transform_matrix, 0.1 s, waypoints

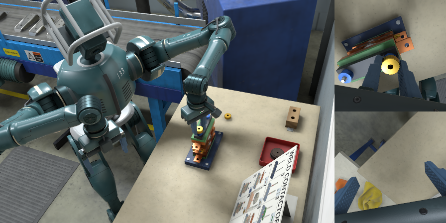R 385 -158 277, 0 0 -100, 0 100 0, 110. L 397 189 168, 0 0 -100, -9 -100 0, 27. Base. Camera 1063 -327 1076, -62 37 -69, 59 80 -11
right matrix: -1.000 -0.001 0.001 0.385 -0.001 1.000 0.000 -0.158 -0.001 0.000 -1.000 0.277; gripper: 0.110
left matrix: 0.996 -0.092 -0.004 0.397 -0.092 -0.996 0.001 0.189 -0.004 0.000 -1.000 0.168; gripper: 0.027
base: 0.000 0.000 0.000

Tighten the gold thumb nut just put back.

right matrix: -1.000 -0.001 0.000 0.386 -0.001 1.000 0.000 -0.158 0.000 0.000 -1.000 0.276
left matrix: 0.677 -0.736 0.002 0.399 -0.736 -0.677 -0.003 0.188 0.004 0.001 -1.000 0.168; gripper: 0.000
base: 0.000 0.000 -0.001
